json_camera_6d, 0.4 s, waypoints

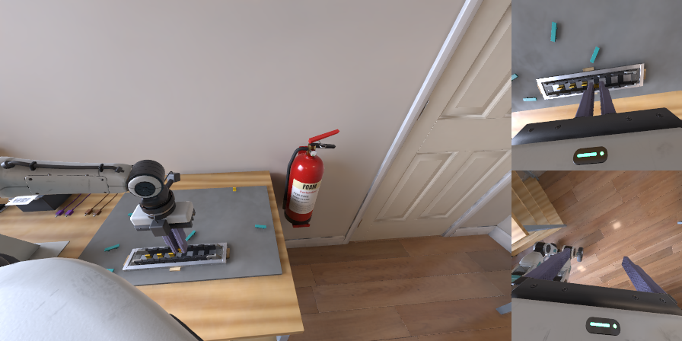R 463 244 119, 0 80 60, 85 32 -42, 128. L -220 223 525, 0 80 60, 100 -5 6, 13. Base. Head 31 37. Camera 560, 0 -80 -60
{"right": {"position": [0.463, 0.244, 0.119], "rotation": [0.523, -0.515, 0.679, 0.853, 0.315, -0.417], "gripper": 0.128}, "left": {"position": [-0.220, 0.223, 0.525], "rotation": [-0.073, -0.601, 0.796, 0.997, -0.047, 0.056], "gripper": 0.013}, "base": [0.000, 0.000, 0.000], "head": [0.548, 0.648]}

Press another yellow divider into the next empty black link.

{"right": {"position": [0.463, 0.244, 0.119], "rotation": [0.523, -0.515, 0.679, 0.853, 0.316, -0.417], "gripper": 0.128}, "left": {"position": [-0.220, 0.233, 0.533], "rotation": [-0.075, -0.602, 0.795, 0.997, -0.049, 0.058], "gripper": 0.000}, "base": [0.000, 0.000, 0.000], "head": [0.547, 0.648]}
